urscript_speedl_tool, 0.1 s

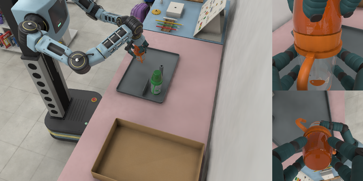R 3 862 1028, 10 91 39, -81 -15 56, 31, tips 19 -24 130, 19 23 131, -19 25 131, -19 -25 131. L 10 939 1064, 43 45 -78, -90 25 -35, 51, tips 19 33 131, 19 -34 131, -19 -33 131, -19 33 131. Base. Camera 1060, -1 77 64, 100 1 0

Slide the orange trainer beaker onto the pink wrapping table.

speedl(in_tool([0.000, 0.003, 0.022, 0.00, 0.00, 0.00]), a=5) # right
rq_move(218) # right
set_thumb([0.000, 0.000, 0.000]) # right
set_index([0.000, -0.016, 0.000]) # right
set_middle([0.000, 0.000, 0.000]) # right
set_ring([0.000, 0.000, 0.000]) # right
speedl(in_tool([0.000, 0.000, 0.000, 0.00, 0.00, 0.00]), a=5) # left
rq_move(173) # left
set_thumb([0.000, 0.000, 0.000]) # left
set_index([0.000, 0.000, 0.000]) # left
set_middle([0.000, 0.000, 0.000]) # left
set_ring([0.000, 0.000, 0.000]) # left
set_base([0.000, 0.000, 0.00])
